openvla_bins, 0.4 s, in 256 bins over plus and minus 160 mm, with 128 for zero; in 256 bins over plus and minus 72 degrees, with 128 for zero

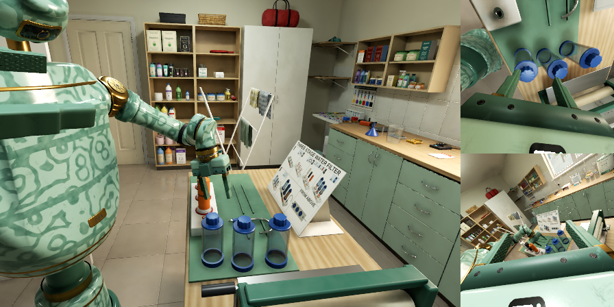R -174 -66 238, 62 -18 76, 70 55 -45, 110. L -40 128 755, 20 95 22, 92 -11 -38, 66. Base. Camera 608, 2 -94 -33

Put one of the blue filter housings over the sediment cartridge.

128 128 128 128 128 128 255 177 151 118 131 69 126 152 128 128 128
